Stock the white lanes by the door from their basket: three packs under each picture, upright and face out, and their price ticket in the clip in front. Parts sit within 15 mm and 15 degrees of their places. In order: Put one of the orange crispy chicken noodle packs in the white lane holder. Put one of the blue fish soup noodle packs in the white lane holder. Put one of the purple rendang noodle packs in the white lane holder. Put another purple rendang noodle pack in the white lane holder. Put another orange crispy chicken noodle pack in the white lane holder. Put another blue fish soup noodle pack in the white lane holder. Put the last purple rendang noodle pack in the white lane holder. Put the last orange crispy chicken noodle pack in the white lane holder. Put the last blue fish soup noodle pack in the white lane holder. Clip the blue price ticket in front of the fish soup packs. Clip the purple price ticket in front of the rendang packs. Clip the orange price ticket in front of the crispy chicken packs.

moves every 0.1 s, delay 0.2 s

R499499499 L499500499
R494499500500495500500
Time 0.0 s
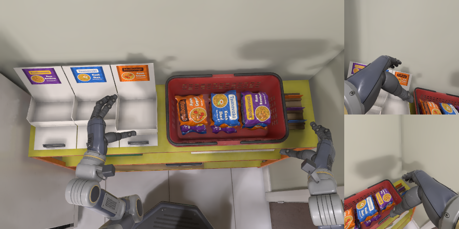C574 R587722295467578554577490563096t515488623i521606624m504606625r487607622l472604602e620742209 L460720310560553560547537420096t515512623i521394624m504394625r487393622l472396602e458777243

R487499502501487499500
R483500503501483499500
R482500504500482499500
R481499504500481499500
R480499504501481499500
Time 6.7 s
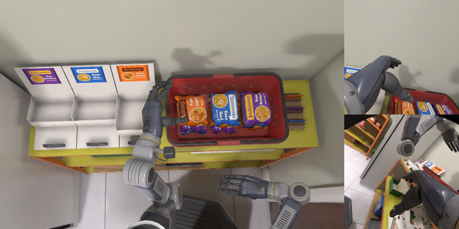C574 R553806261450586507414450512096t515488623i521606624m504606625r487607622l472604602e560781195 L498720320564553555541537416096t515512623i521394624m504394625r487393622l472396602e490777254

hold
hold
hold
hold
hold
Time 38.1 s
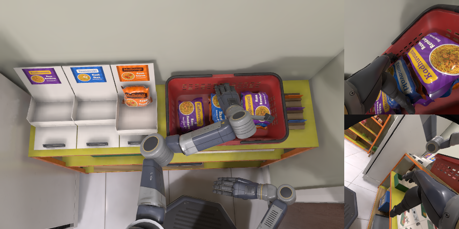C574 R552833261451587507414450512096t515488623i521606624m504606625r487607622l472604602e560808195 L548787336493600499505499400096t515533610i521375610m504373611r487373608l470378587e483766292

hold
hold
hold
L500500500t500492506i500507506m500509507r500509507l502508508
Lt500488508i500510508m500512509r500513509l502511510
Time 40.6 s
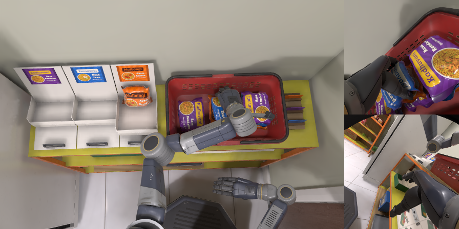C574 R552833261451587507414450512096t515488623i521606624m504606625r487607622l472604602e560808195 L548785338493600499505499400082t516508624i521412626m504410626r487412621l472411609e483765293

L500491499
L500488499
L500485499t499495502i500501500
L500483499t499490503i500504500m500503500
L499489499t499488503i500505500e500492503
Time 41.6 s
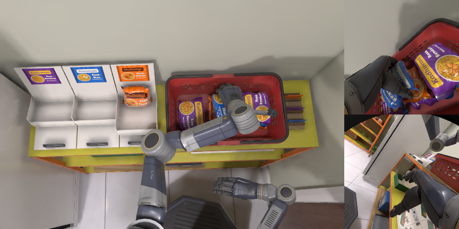C574 R552833261451587507414450512096t515488623i521606624m504606625r487607622l472604602e560809195 L548777338493600499505500400078t516505625i521414626m504411626r487414621l472413609e485760294

L500500499t499499500
hold
hold
hold
Lt499498501
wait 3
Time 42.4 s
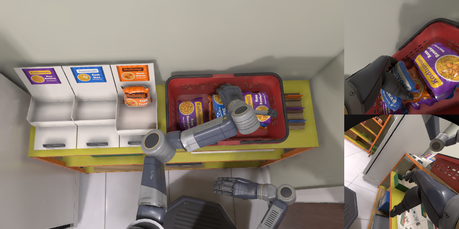C574 R552833261451587507414450512096t515488623i521606624m504606625r487607622l472604602e560809195 L548777338493600499505500400082t516509624i521412626m504411626r487415622l473414609e485760294

hold
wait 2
L499480499
L497462499
L487459500502498498500
L474467502504495496500
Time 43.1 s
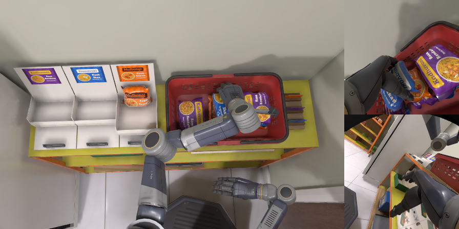C574 R552833261451587507414450512096t515488623i521606624m504606625r487607622l472604602e560809195 L548772338493600499505500400083t516509624i521412626m504411626r487415622l473414609e485758295

L460474505507491493500e469498502
L451480506509489492500e461505499
L447484505509489491500e459511495
L446486505508489491500e461513492
L447487506508489492500e462512490
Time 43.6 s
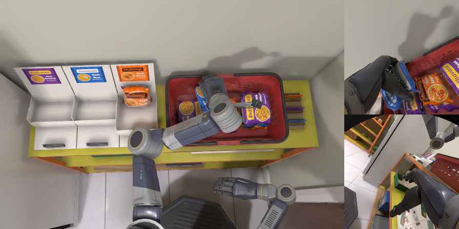C574 R552833261451587507414450512096t515488623i521606624m504606625r487607622l472604602e560809195 L530757341503599511519510402083t516509624i521412626m504411626r487415622l473414609e474754296

L448488506509488492500e463514487
L450490505510488491500
L452492504510488491500
L454494504509488491500
L456495505509488490500e477518481
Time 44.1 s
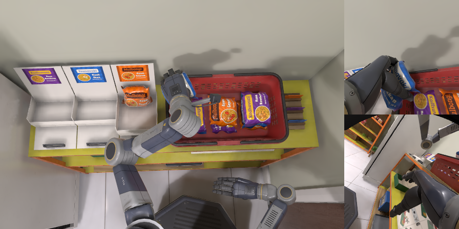C574 R552833261451587507414450512096t515488623i521606624m504606625r487607622l472604602e560808195 L501751345516594530543521412083t516509624i521412626m504411626r487415622l473414609e454762289

L456497504510487490500e479518479
L456498503510487491500e483520478
L457499503510487491500e487521477
L457500503510487490500e489521477
L458501502510488490500
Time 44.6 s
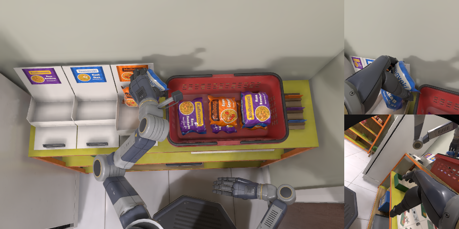C574 R552833261451587507414450512096t515488623i521606624m504606625r487607622l472604602e560809195 L477749348523583551566525429083t516509624i521412626m504411626r487415622l473414609e442773278

L460502501510488491500
L463503499510487491500
L465504499510487491500
L466505499510487490500e503518480
L466505498510487490500e503516480
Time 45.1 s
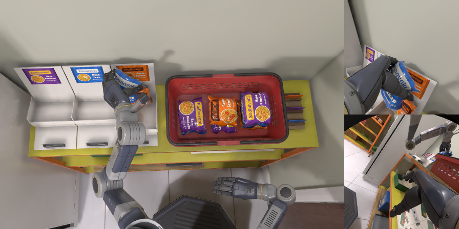C574 R552833261451587507414450512096t515488623i521606624m504606625r487607622l472604602e560809195 L455750350522567571585523452083t516509624i521412626m504411626r487415622l473414609e439785266

L467506497510488491500
L467507497510488491500
L467507497510487490500
L468507497510487490500
L471510498510487490500
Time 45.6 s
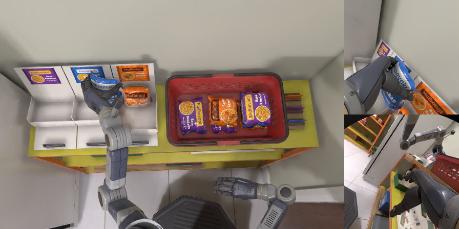C574 R552833261451587507414450512096t515488623i521606624m504606625r487607622l472604602e560808195 L435753350514549586596513477083t516509624i521412626m504411626r487415622l473414609e442794255

L475513498509488491500e510511488
L480520499507492494500e509511486
L484526499504495497500e511512483
L491531499
L497533500
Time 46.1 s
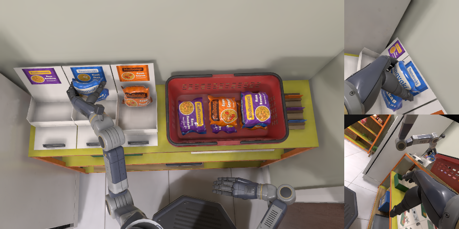C574 R552833261451587507414450512096t515488623i521606624m504606625r487607622l472604602e560809195 L420761350503533594600500497083t516509624i521412626m504411626r487415622l473414609e448801248

L500533500
L501530499
L501523498
L501516497500500499500
L501512496
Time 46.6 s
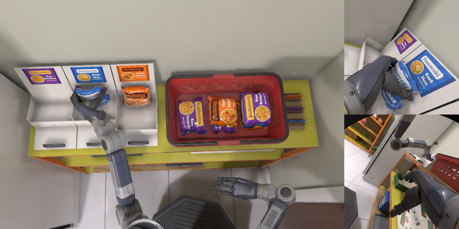C574 R552833261451587507414450512096t515488623i521606624m504606625r487607622l472604602e560809195 L419778350502533594600499498083t516509624i521412626m504411626r487415622l473414609e457807239

L501512497
L501507498
hold
hold
hold
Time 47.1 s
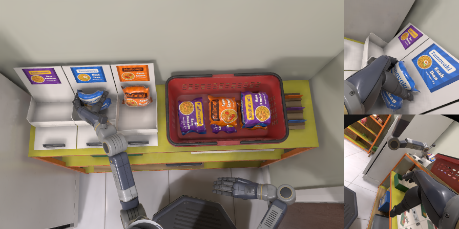C574 R552833261451587507414450512096t515488623i521606624m504606625r487607622l472604602e560809195 L419784349502533595600499498083t516509624i521412626m504411626r487415622l473414609e461809235

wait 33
L501500501t499499500i500498499m500498499r500499500l500498500
Lt498508497i500485497m500485497r500485498l499486496
L501500502500500500500t501517492i500471491m500471492r501473495l499475488
L500500502t502519489i500468488m500469489r501470491l499472483
L500500501t500515490i500478489m500476489r501478492
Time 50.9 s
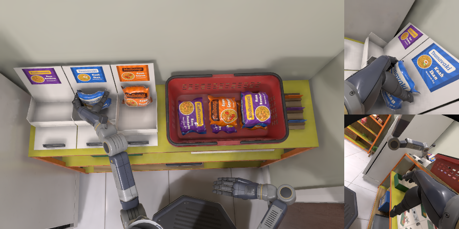C574 R552833261451587507414450512096t515488623i521606624m504606625r487607622l472604602e560809195 L419784349502533595600498499096t515514622i521404624m504402624r487406621l472405607e461809235

L499500500t497507494i500490494m500490494
L496498499t498502498i500497498r500488494l500495495
L495496499r500487493l500496496
L494493500r501486492l500496496
L494490499m500501501r501485490l500496495
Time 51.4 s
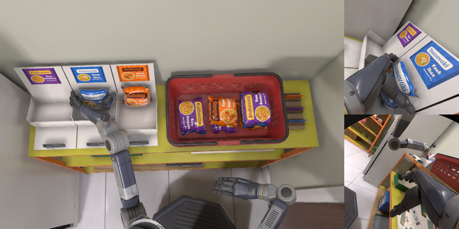C574 R552833261451587507414450512096t515488623i521606624m504606625r487607622l472604602e560809195 L421784351502533594600498498096t514531612i521376612m504375613r487384615l471383593e461809236

L493486498r503485489l500496495
L492482496r503484488l500495495e490496504
L495477492r501498499e489496504
L495470488r499506505l502493492e489496506
L498465488r499508506l501496496e487494510
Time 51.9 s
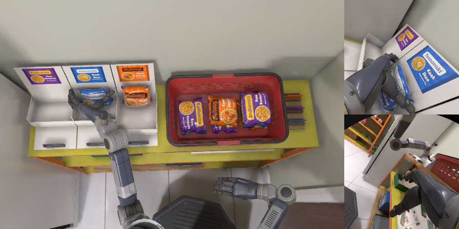C574 R552833261451587507414450512096t515488623i521606624m504606625r487607622l472604602e560808195 L420779351502532595600497499096t515531612i521376612m504376614r488367603l470384594e458807238

L503462490r499506504l501501501e484491514
L513465491497503503500l501502502
L523472492494506504500
L535482494492509506500
L543490496489511508500l500500501
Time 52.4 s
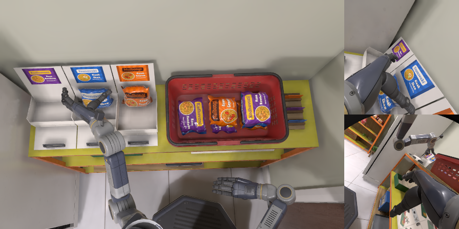C574 R552833261451587507414450512096t515488623i521606624m504606625r487607622l472604602e560809195 L422761345503536593600500496096t515531612i521376612m504376614r487375609l471379588e450804244

L547494497488512508500e492489517
L548494497488512508500e492486520
L549495497488512508500e494484524
L549495497487512508500
L550494496487512508500
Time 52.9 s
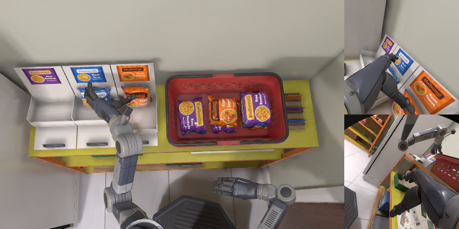C574 R552833261451587507414450512096t515488623i521606624m504606625r487607622l472604602e560809195 L447757343515555582596511475096t515531612i521376612m504376614r487375610l471380589e446798253

L550493496488512508500
L551493495490513505500e507477531
L552493494491514502500e511478529
L553493493491514501500e516479529
L553493493491514501500e521479528
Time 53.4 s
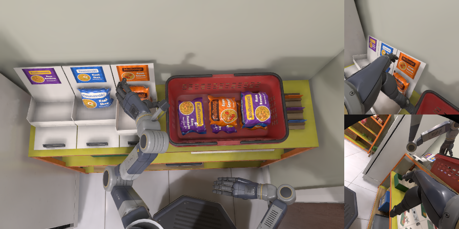C574 R552833261451587507414450512096t515488623i521606624m504606625r487607622l472604602e560809195 L474755341524574563586514451096t515531612i521376612m504376614r487375610l471380589e447787270

L553493493491514501500e507468527
L552494493492514501500e493456525
L551496493491513500500e498456523
L552498493491514500500e515470519
L552500494494515504500e525480516
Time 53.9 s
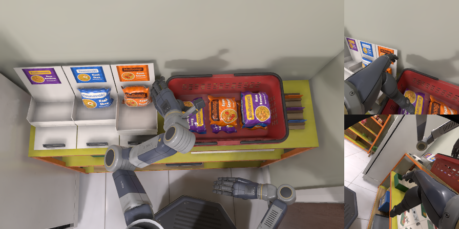C574 R552833261451587507414450512096t515488623i521606624m504606625r487607622l472604602e560809195 L504753337536583542570506429096t515531612i521376612m504376614r487375610l471380589e452771285

L550501496496515507500
L547503496498515509500
L546504496499516510500
L545506497500516510500e525487507
L545507497500516510500e524486506
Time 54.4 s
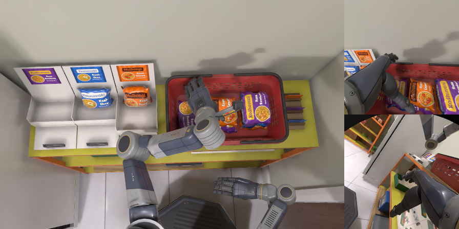C574 R552833261451587507414450512096t515488623i521606624m504606625r487607622l472604602e560809195 L531754334535591523547505412096t515531612i521376612m504376614r487375610l471380589e464759294

L545508497500516510500
L546508497499515510500
L546509497499515510500
L543508497500515510500
L527505498500510506500
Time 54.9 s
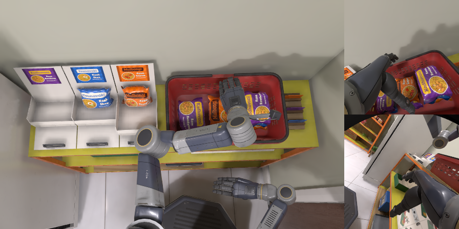C574 R552833261451587507414450512096t515488623i521606624m504606625r487607622l472604602e560809195 L555759333521597513517509402096t515531612i521376612m504376614r487375610l471380589e480752297

L509501499
hold
L498499499
hold
hold
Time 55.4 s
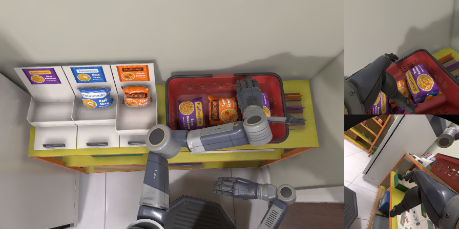C574 R552833261451587507414450512096t515488623i521606624m504606625r487607622l472604602e560809195 L565761333515598510505510401096t515531612i521376612m504376614r487375610l471380589e489749296

L511516504496500500500t500502498i500498498m500497498r500498498l500498498e508503498
L521532508493499500500e516506496
L521538507494499500500e515511495
L514536504496499500500e509514495
L506534502e502515496
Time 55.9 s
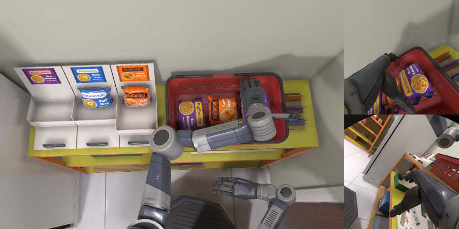C574 R552833261451587507414450512096t515488623i521606624m504606625r487607622l472604602e560808195 L571770335515599504506503400096t515533610i521374610m504373612r487373608l470378587e492751296

L500531500
L499523499500500499500
L500514499
L499506499500500500500
L499502499
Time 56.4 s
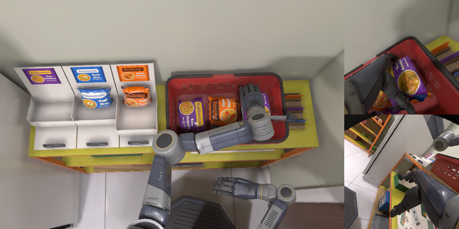C574 R552833261451587507414450512096t515488623i521606624m504606625r487607622l472604602e560808195 L573786336516599501506500400096t515533610i521374610m504373612r487373608l470378587e493759293

hold
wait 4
L500499500t500497502i500502502m500504503r500503503l501503504
L499499501t500491507i500511509m500513509r500511509l501511510
Lt500487509i500511509m500513509r500512509l501511510
L499499501i500513509m500513508r500513508l501510508
